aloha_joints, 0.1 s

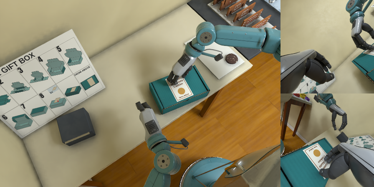R joints 80 15 -78 67 100 -65 -52, 533 2 81, 0 0 -100, -9 100 0, 30, tips 15 25 124, 21 69 125, 4 69 125. L joints 10 52 -34 140 155 58 -112, 471 213 138, 67 -6 -74, -74 6 -67, 16, tips 15 -31 124, 21 -62 125, 4 -62 125. Torso joints 294. Base. Camera 217 319 900, 38 -16 -91, -50 -86 -6
[0.180, 0.915, -0.601, 2.447, 2.707, 1.004, -1.947, 0.17, 0.015, -0.031, 0.124, 0.021, -0.062, 0.125, 0.004, -0.062, 0.125, 1.399, 0.269, -1.358, 1.163, 1.738, -1.133, -0.909, 0.31, 0.015, 0.025, 0.124, 0.021, 0.069, 0.125, 0.004, 0.069, 0.125, 0.294, 0.000, 0.000, 0.000]

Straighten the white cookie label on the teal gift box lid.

[0.179, 0.913, -0.602, 2.444, 2.705, 1.002, -1.946, 0.17, 0.015, -0.031, 0.124, 0.021, -0.062, 0.125, 0.004, -0.062, 0.125, 1.408, 0.315, -1.385, 1.261, 1.740, -1.106, -0.852, 0.31, 0.015, 0.024, 0.125, 0.021, 0.070, 0.125, 0.004, 0.070, 0.125, 0.294, 0.000, 0.000, 0.000]
